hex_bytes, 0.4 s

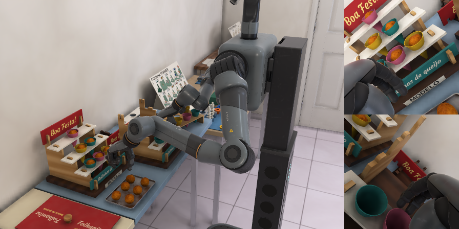R -39 721 1379, -1 100 2, -96 -1 29, 54, tips 16 11 123, 27 82 124, 6 82 124, -13 40 67. L -199 725 1108, 1 100 0, 91 -1 -41, 46, tips 16 -15 124, 26 -78 125, 6 -78 124, -13 -40 67. Base. Camera 837, 0 42 91, 100 1 0

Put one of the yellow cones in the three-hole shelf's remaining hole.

7097E16938008008006AC80080080080080080080080F80080080080080080080080080080084C800800800800800800800800800800800800800800800
